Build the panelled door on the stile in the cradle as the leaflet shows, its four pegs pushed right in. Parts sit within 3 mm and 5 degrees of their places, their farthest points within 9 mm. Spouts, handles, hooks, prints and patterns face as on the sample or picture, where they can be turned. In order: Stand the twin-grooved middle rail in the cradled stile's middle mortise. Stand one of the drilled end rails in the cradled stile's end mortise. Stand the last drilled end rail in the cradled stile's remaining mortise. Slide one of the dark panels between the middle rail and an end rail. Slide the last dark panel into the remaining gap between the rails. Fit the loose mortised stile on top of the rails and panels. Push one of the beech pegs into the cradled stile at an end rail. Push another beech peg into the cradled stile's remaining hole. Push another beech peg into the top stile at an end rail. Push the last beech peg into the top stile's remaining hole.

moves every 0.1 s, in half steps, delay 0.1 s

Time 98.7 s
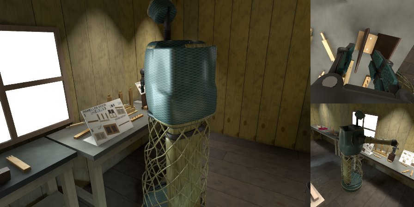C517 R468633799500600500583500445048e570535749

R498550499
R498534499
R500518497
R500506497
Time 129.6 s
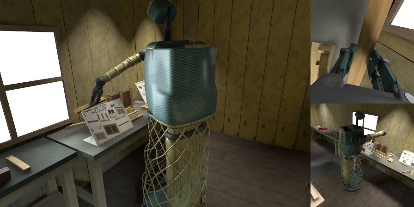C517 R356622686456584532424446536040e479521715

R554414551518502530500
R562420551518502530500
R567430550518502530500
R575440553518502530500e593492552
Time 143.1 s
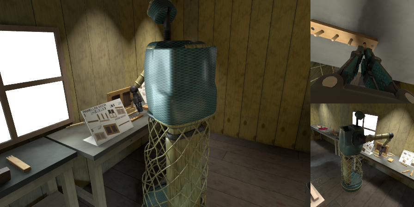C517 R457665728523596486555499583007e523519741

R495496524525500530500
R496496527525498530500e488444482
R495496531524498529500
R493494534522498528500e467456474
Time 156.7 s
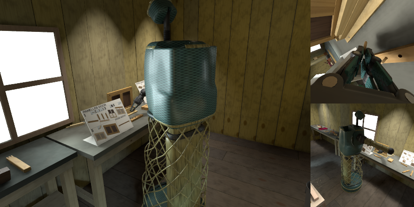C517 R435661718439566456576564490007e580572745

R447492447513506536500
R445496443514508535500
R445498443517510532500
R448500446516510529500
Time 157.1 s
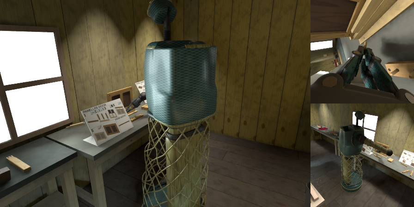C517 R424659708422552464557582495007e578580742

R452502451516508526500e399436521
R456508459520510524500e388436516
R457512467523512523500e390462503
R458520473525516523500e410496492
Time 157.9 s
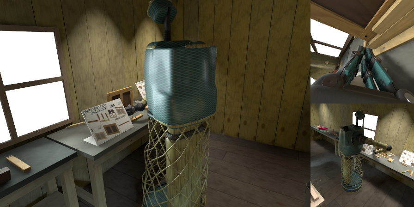C517 R405664693404526492525595518007e543574743

R484516498515508510500
R491508499508506506500
R497504500503502502500
hold
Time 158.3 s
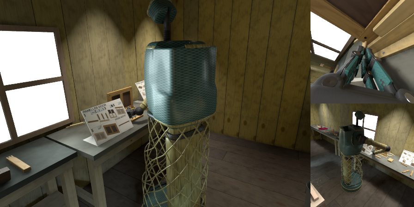C517 R401668692402520501519594528007e538580740

hold
hold
R490498503
R483496507502500501500
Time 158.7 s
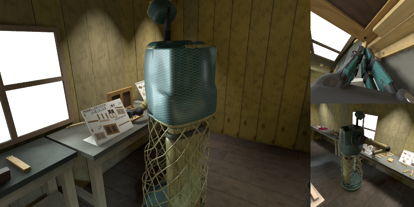C517 R401668692402519501519594528007e538580740

R481498509
R484500508
R486498510
R485498511
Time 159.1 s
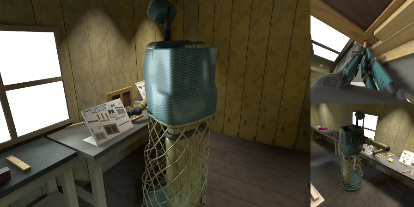C517 R398668694402519501518594529007e535580739

R480498515
R474498519
R471496521
R471496521
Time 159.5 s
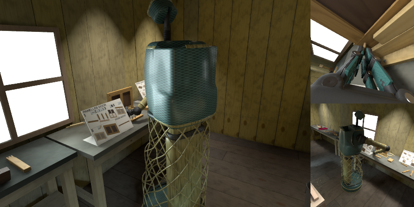C517 R396668696402519500518594529007e534580739

R477496515
hold
hold
hold
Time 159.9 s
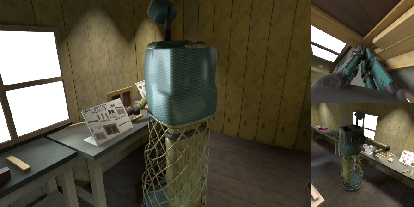C517 R393668697402519500519594529007e533580739

R492498504
R497498500499502502510
R498498499500502500508
hold
hold
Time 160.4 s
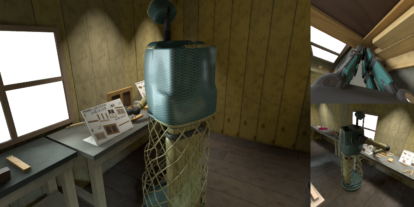C517 R393667697402519501519594529015e533580739

hold
R501500498500494500500
R504500498498488499500
R507500497496482495500
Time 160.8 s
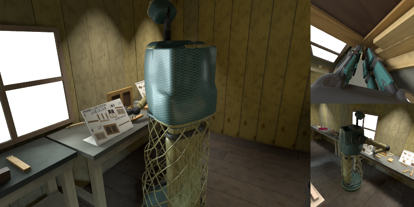C517 R393667697402519499518594529015e533580739

R509500494494476491500
R510498493494470491500
R512500494493466490500
R512500494493466490500
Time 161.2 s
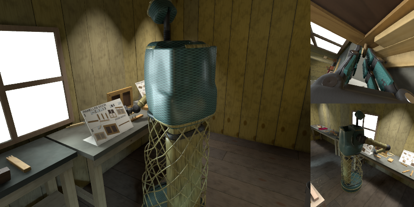C517 R395667696404524482518594529015e535576741

R512500494494466488500
R510500493495468489500
R509500494494472491500
R509500494496478492500
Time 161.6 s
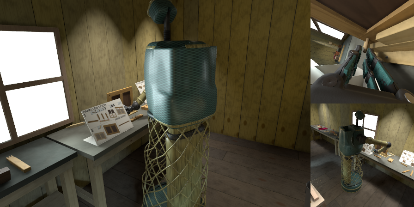C517 R397667695414529459518594529015e526562741

R506498499499486494500
R501498498500492497500
R501500498
hold
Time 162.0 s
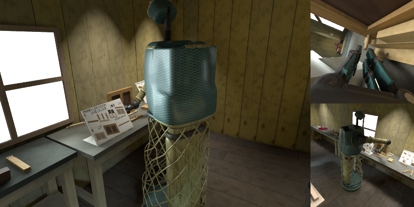C517 R399667694420531449518594529015e517554739

R500500500500500500485
hold
hold
R500500497
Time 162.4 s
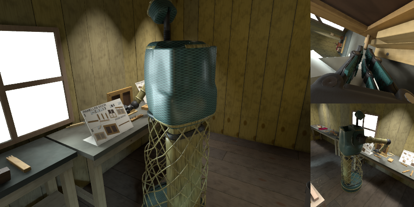C517 R399667694420531449518594529006e517554739

R498500499
R490500503
R484500508
R478498514
R472496519
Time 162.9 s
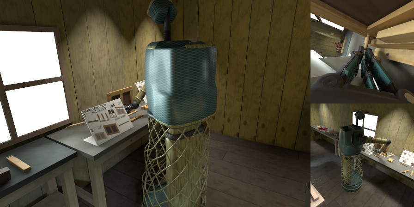C517 R399667694420531448518594529006e516554739

R473496520
R477496518
R480496515
R482498514
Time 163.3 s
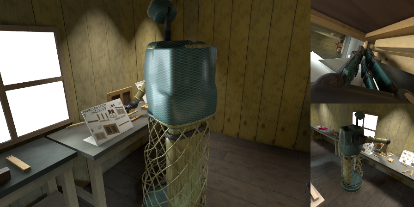C517 R395667696421531448518594529006e513553738

hold
hold
R494498505
R497498500500502500510
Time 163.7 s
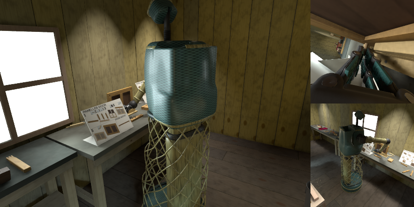C517 R395667697421531448518594529006e512554737

R498500499500502500509
hold
hold
R503498500
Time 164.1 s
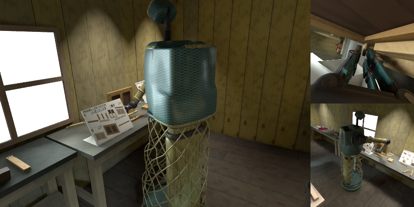C517 R394667697420532448519594529015e513554738

R512500494
R519500487
R523500485
R520500485
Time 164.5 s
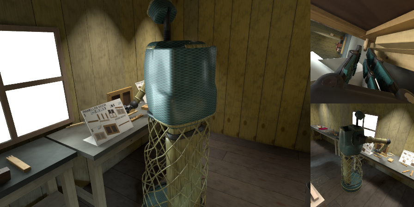C517 R397667695420531448519594529015e515554738

R511500491
hold
R500498500
R501498498500500500485
hold
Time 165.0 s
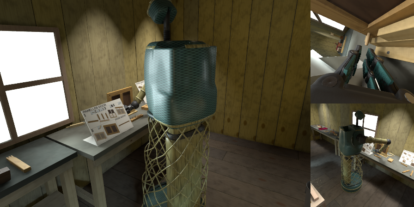C517 R399667693420532448519594529015e517554739

R500500500
hold
R493500503
R487500508
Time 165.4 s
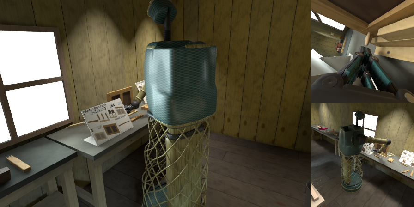C517 R400667693420532449519594529000e517554739

R481500513
R477498515
R471496521
R472498522
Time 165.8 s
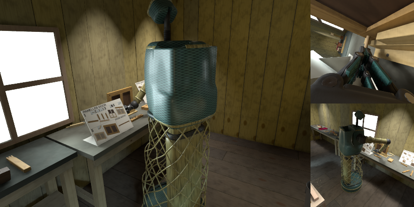C517 R398667695421531448518594529000e515554738

R471496524
R469496527
hold
hold
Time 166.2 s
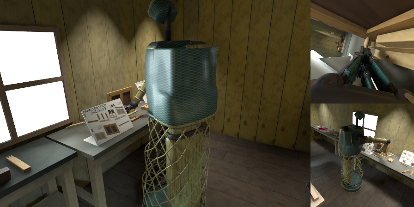C517 R397667695422532446519594528000e513553737

R480498515
R494498505
R521496495506506499500
R546492486512504494500
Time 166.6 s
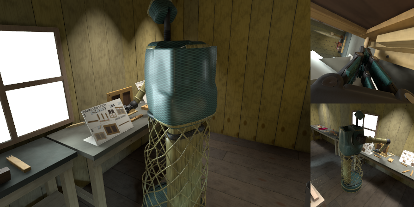C517 R397667695421532448519594529000e514554738

R561484490518502486500
R558476505525504479522
R553478511529504474500
R552480510527502473500
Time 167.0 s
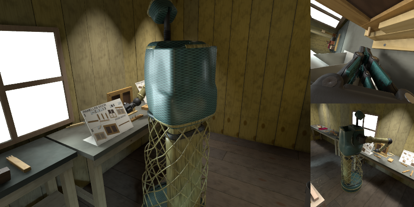C517 R408664694423545455529587540000e526546743

R550482509524502470500
R551484507520502468500
R547486506519500467500
R541490507517498466500e488438496
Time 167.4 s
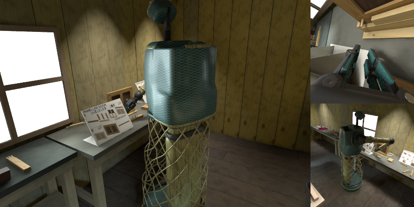C517 R419661696435568467547570553022e540541747

R535494506516496464500e447412485
R532498503512494462500e438418480
R530498506509492463500e447446482
R529502508508490461500e459470485
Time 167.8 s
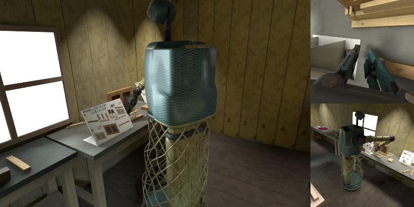C517 R428659698456586475561550562022e535527745

R527506510507488463500e468492490
R523506506506486465500
R521508505504486463500
R520508507504486463500
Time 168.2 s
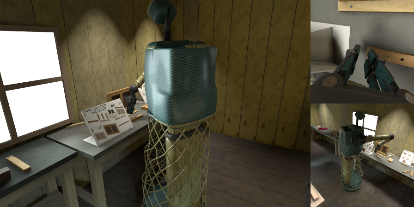C517 R434660700482596476566529569022e528523743

R519510508503484465500
R517510510503482465500
R514510508503482468500
R511508505503484472500
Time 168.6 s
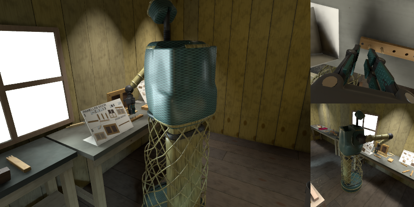C517 R439662701511597478562511577022e518525740

R509508504502488480500
R507506505502492487500
hold
hold
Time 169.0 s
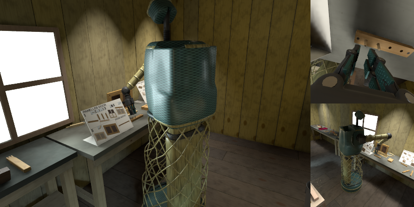C517 R441663702528594480556501583022e510527737

hold
hold
R500516500
R500532500
R498538499
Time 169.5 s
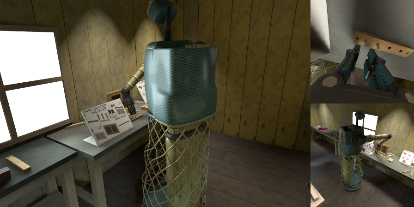C517 R441664702528594481556500583022e509528736

R498534499
R500522497
R498508499
hold
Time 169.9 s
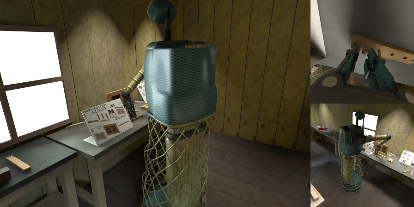C517 R441671702528594481556500583022e508533736

R501500498
R501500498500500500478
hold
hold
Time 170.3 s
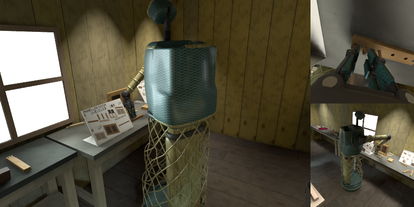C517 R441672702528594481556500583019e508533736

hold
hold
hold
R500482500
R498466499502500501500
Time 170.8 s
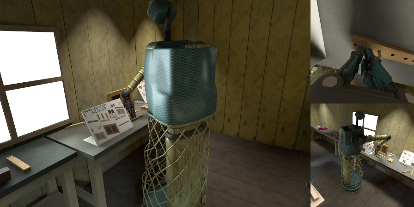C517 R441671702528594481556500583007e508533736

R496462502506500509500
R495468507512498518500
R496476517517498524500
R495478524521500529500
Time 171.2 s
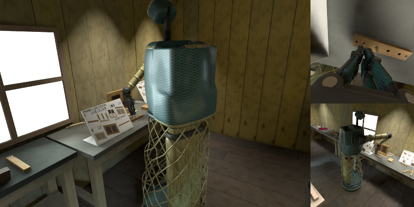C517 R440664703519597487555500584007e510525736

R498476530521500532500
R501470537521500532500
R505462545520500531500
R509456553521500532500
